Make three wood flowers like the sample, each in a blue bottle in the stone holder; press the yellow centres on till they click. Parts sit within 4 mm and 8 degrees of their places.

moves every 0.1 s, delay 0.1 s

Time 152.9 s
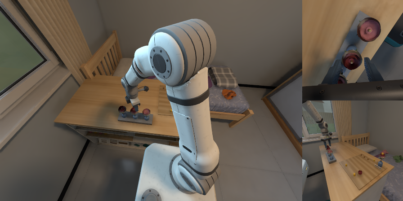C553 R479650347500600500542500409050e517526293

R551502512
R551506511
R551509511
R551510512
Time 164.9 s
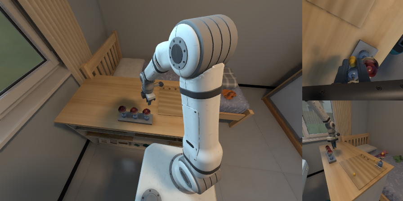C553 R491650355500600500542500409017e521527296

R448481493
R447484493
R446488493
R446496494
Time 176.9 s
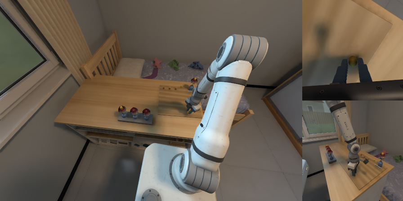C553 R578685357500600500542500409018e565543320

hold
R498487500
R493474499
R479465497
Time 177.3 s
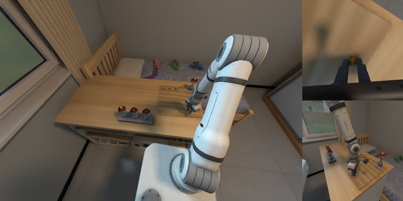C553 R577682356500600500542500409017e563539316

R466465496
R457467496
R453471495
R451475495
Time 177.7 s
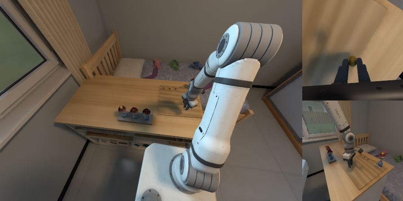C553 R563668355501600500541500409017e551530305

R450478495
R449479495
R448480494
R447482494
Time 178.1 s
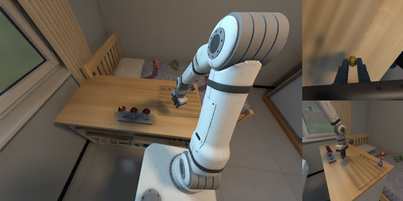C553 R541658353501600500542500409017e540525297

R447484495
R447485495
R447486495
R446487495
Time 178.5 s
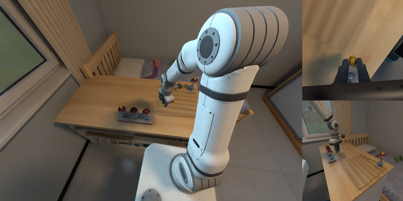C553 R522652351501600500542500409017e534523292

R445489494
R445491494
R445492495
R445496495
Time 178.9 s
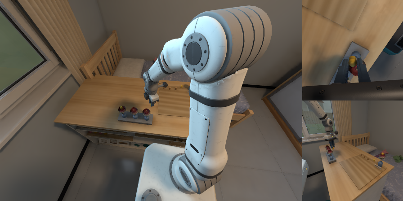C553 R496646349501600500542500409017e524523290

R446501495
R457508496
R471513497
R486511499
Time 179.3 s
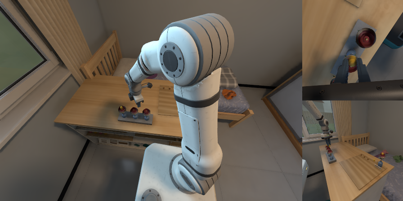C553 R477648347501600500542500409017e515527292

R495504500
hold
R500500500
hold
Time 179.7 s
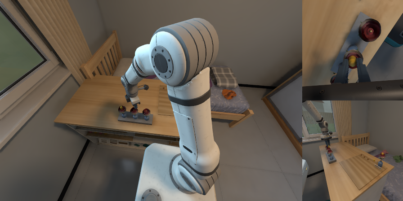C553 R474650347500600500542500409017e514527293

R497502498
R494504496
R492505495
R492506496
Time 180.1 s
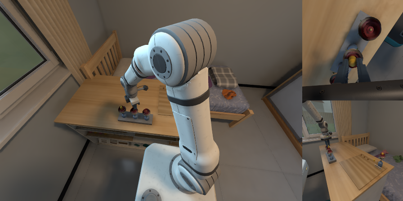C553 R472651346500600500542500409017e512528293

R495506497
R498506499
R500506500
R500506500
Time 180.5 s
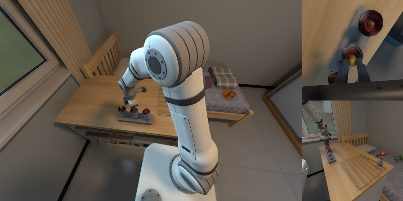C553 R470654345500600500542500409017e510529295

hold
hold
hold
R500500501
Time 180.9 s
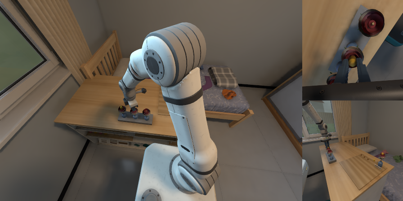C553 R470655345500600500542500409017e510529295

R500501502500500500510
R500501501500500500509
hold
hold
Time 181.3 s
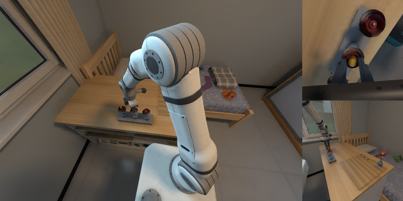C553 R470655346500600500542500409026e510530295

R500498500
R500492500
R500487501
R500490500
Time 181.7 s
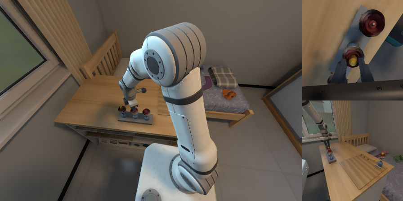C553 R470653346500600500542500409026e511529294

R500496500
hold
R500500500500500500474
hold
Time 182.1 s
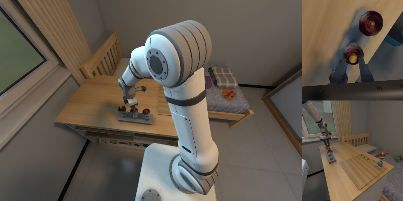C553 R470651346500600500542500409026e511528293

hold
hold
hold
hold
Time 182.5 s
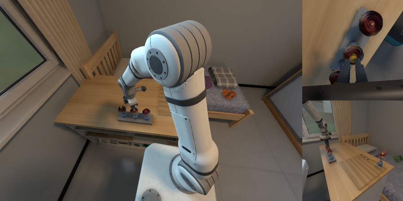C553 R470651346500600500542500409001e511528293

hold
R500502500
R500504500
R500507500
